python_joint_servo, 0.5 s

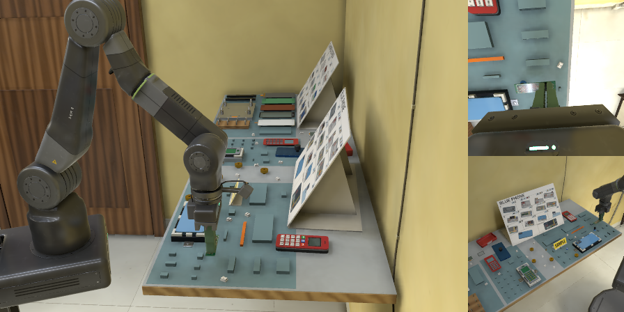R joints 29 33 98 0 49 -9, 406 -266 66, 0 0 -100, -34 -94 0, 3. Torso joints 393. Base. Camera 222 -1244 712, 23 89 -39, 96 -26 -4
arm.servo_j([0.501, 0.568, 1.713, -0.006, 0.858, -0.149])
arm.gripper.move(0.003)
torso.move(0.393)
base.move(0.000, 0.000, 0.000)

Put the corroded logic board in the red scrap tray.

arm.servo_j([0.243, 0.547, 1.703, -0.004, 0.888, 0.067])
arm.gripper.move(0.000)
